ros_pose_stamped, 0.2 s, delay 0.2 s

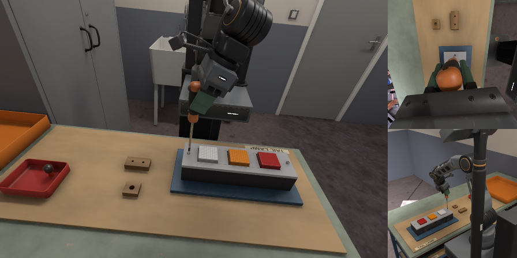R 472 -27 247, 5 -38 -92, -99 -16 1, 33. Base. Camera 880 -28 461, -81 0 -58, -7 99 8
pose: {position: {x: 0.4718, y: -0.0265, z: 0.2469}, orientation: {x: 0.747, y: -0.635, z: 0.148, w: 0.131}}
gripper: {position: 0.0326}
base: {forward: 0.0000, left: 0.0000, turn_left: 0.000}

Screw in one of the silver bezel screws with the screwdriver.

pose: {position: {x: 0.4649, y: -0.0294, z: 0.2472}, orientation: {x: 0.936, y: -0.292, z: 0.186, w: 0.066}}
gripper: {position: 0.0000}
